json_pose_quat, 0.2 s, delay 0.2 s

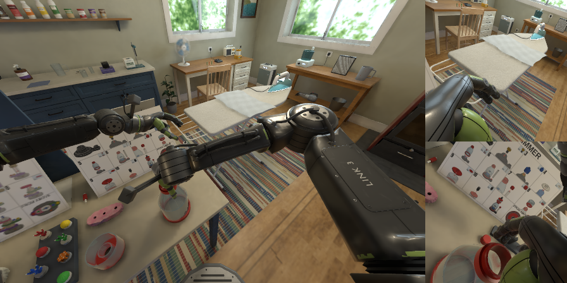R 365 155 194, 1 0 -100, 77 63 1, 80, tips 15 -1 124, 23 95 125, 6 94 126, -10 40 66, -22 39 59. L 559 143 277, 2 -76 -64, -100 -1 -1, 72, tips 15 -4 124, 24 -90 126, 7 -91 125, -10 -40 66, -21 -39 60. Base. Head 0 42. Camera 107 3 624, 74 0 -67, 0 -100 0
{"right": {"position": [0.365, 0.155, 0.194], "rotation": [0.003, 0.429, 0.903, 0.002], "gripper": 0.080, "thumb": [0.015, -0.001, 0.124], "index": [0.023, 0.095, 0.125], "middle": [0.006, 0.094, 0.126], "ring": [-0.010, 0.040, 0.066], "little": [-0.022, 0.039, 0.059]}, "left": {"position": [0.559, 0.143, 0.277], "rotation": [0.292, 0.643, -0.639, 0.304], "gripper": 0.072, "thumb": [0.015, -0.004, 0.124], "index": [0.024, -0.090, 0.126], "middle": [0.007, -0.091, 0.125], "ring": [-0.010, -0.040, 0.066], "little": [-0.021, -0.039, 0.060]}, "base": [0.000, 0.000, 0.000], "head": [-0.001, 0.732]}

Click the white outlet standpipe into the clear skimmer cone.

{"right": {"position": [0.364, 0.155, 0.193], "gripper": 0.069, "thumb": [0.015, 0.005, 0.124], "index": [0.023, 0.090, 0.125], "middle": [0.006, 0.089, 0.126], "little": [-0.021, 0.039, 0.059]}, "left": {"position": [0.558, 0.143, 0.277], "thumb": [0.015, -0.003, 0.124], "middle": [0.006, -0.091, 0.125], "ring": [-0.010, -0.041, 0.066], "little": [-0.021, -0.039, 0.059]}}
